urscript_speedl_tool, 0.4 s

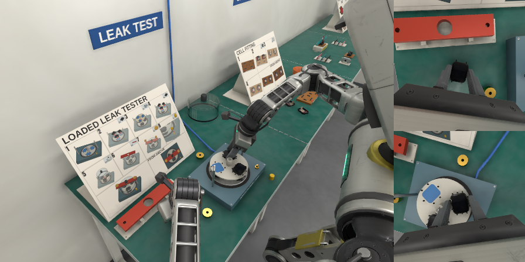R 132 629 634, -34 94 6, 17 -1 99, 43. L -57 673 409, -19 94 29, 84 0 54, 37. Base. Camera 708, 1 64 77, 100 -1 0

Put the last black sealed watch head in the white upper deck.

speedl(in_tool([0.000, 0.000, 0.000, 0.00, 0.00, 0.00]), a=5) # right
rq_move(155) # right
speedl(in_tool([0.012, 0.000, -0.034, 0.00, 0.00, 0.00]), a=5) # left
rq_move(254) # left
set_base([0.000, 0.000, 0.000])
